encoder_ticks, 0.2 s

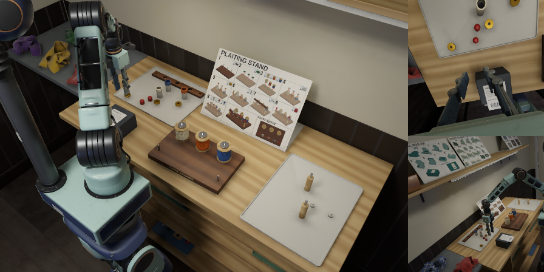R joints -44 42 -1 86 0 52 40, 440 389 141, 0 0 -100, 5 -100 0, 42. Torso joints 442. Base. Camera -352 -660 1103, 56 43 -71, 60 -80 -1
1545,2530,2039,3022,2053,2639,2506,42,442,0,0,2048

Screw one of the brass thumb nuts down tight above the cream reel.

1545,2559,2039,2982,2053,2651,2507,42,442,0,0,2048
